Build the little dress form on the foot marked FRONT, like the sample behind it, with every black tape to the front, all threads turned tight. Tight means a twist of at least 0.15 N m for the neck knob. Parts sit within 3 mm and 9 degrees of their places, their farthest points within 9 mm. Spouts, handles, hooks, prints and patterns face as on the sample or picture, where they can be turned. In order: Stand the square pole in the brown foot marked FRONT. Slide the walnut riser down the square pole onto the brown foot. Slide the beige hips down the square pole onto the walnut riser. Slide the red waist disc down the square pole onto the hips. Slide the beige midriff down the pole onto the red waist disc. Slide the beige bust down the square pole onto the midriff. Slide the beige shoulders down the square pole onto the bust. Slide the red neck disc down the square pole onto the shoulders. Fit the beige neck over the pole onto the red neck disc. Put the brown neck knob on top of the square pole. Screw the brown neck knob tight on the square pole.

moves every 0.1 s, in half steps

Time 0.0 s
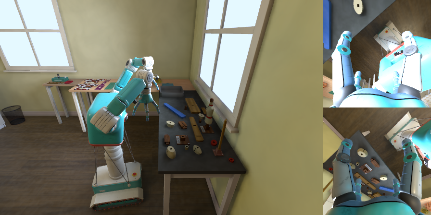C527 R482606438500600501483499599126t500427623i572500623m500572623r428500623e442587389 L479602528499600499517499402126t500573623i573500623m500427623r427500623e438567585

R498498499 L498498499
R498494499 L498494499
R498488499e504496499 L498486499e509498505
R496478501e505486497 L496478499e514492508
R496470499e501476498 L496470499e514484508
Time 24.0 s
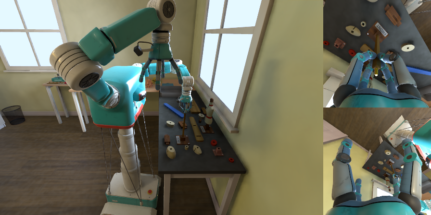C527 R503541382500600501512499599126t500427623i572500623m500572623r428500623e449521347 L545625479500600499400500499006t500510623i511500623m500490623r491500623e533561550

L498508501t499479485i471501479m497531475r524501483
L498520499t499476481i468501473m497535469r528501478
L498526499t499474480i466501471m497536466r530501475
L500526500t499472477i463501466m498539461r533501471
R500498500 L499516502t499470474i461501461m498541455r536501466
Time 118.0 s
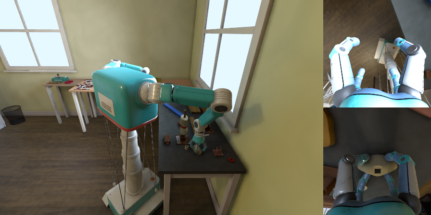C527 R567686450500600500454500411050t500469623i532500623m500532623r469500623e575573410 L465637599500600500597500523099t500556623i557500623m500444623r444500623e394571607

R498476499t500517494e501482498
R500454500
R498432499500502500500
R499420498500506500500
R499412498500508500500
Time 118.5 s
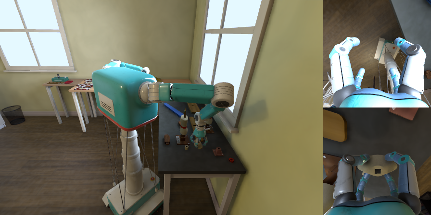C527 R567673450500600500453500412050t500469622i532500622m500532623r469500623e573564404 L465637599500600500597500523099t500556623i557500623m500444623r444500623e395570607

R496414499500508500500
R496428499500508500500
R498448499
R500470500499502502500
hold
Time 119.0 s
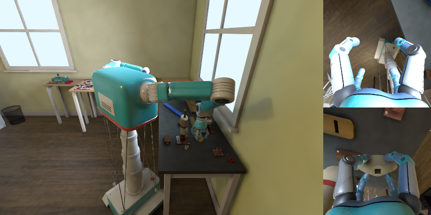C527 R567657450500600500448500415050t500469622i532500622m500532623r469500623e568555396 L465637599500600500597500523099t500556623i557500623m500444623r444500623e395570607

hold
hold
hold
R499498498
B496500501
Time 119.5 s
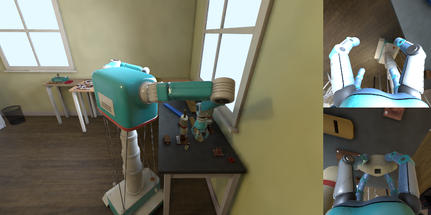C527 R567657450500600500448500415050t500469622i532500622m500532623r469500623e568555396 L465637599500600500597500523099t500556623i557500623m500444623r444500623e395570607

B486500505
B477500510
B478499514
B488499514
hold
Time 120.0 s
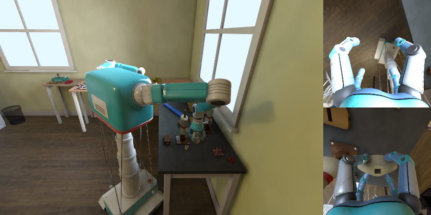C527 R560657446500600500450501414050t500469622i532500622m500532623r469500623e563555392 L456636593501600501597499525099t500556623i557500623m500444623r444500623e386570601

hold
hold
hold
hold
hold
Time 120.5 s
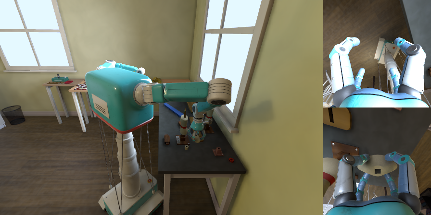C527 R561657447500600500450500413050t500469622i532500622m500532623r469500623e563555393 L456637594500600500597500525099t500556623i557500623m500444623r444500623e385570600

hold
hold
hold
R495464505500502500500 B500500500
R490432512500506500500
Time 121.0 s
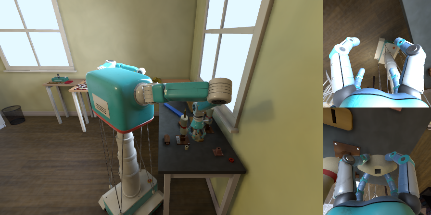C527 R561653448500600500449500414050t500469622i532500622m500532623r469500623e563554392 L456637594500600500597500525099t500556623i557500623m500444623r444500623e385570600

R485406516500510500500
R483392516500510500500
R484386518500510500500
R484388520500510500500
R481388524500510500500
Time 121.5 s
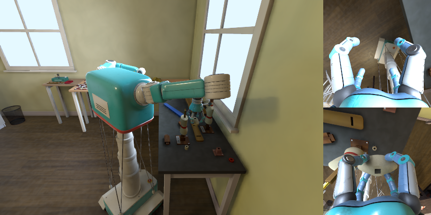C527 R557624454500600500441500419050t500469622i532500622m500532623r469500623e557547385 L456637594500600500597500525099t500556623i557500623m500444623r444500623e385570600

R475392528500512500500
R467406543500512500500e507470533
R456426560500512500500e519464557
R447464576500512500500e529466587
R441500583500510500500
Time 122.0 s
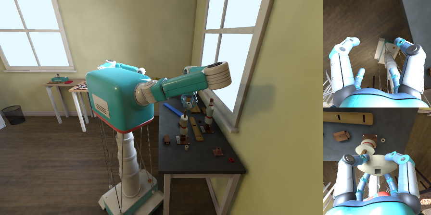C527 R546607469501600500433500426050t500469622i532500622m500532623r469500623e560539396 L456637594500600500597500525099t500556623i557500623m500444623r444500623e385570600

R448518572502508501500
R462520554502506501500
R479512529
hold
hold
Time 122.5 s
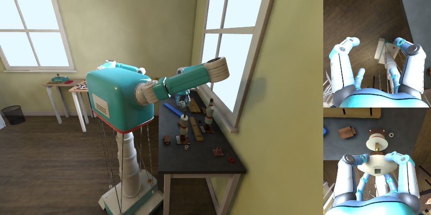C527 R539611479500600500430500428050t500469622i532500622m500532623r469500623e564537414 L456637594500600500597500525099t500556623i557500623m500444623r444500623e385570600

R499498496
hold
hold
hold
R519508499498502499500
R537518502496502499500
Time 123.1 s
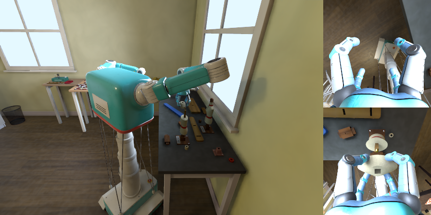C527 R540612478500600500430500429050t500469622i532500622m500532623r469500623e564538413 L456637594500600500597500525099t500556623i557500623m500444623r444500623e385570600

R530524502
R513524499
R502520499
R498518499
R498518499
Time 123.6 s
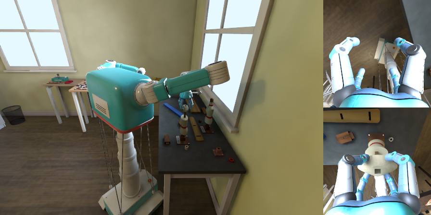C527 R545618479501600499430499429050t500469622i532500622m500532623r469500623e566541414 L456637594500600500597500525099t500556623i557500623m500444623r444500623e385570600

R498518499
R498518499
R499516498e502502507
R499508498
hold
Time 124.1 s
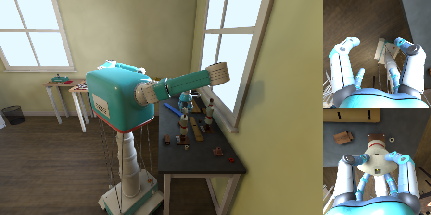C527 R545623479501600499430499429050t500469622i532500622m500532623r469500623e567542416 L456637594500600500597500525099t500556623i557500623m500444623r444500623e385570600

R498498499
hold
hold
R500516500
R500536500
R500544500
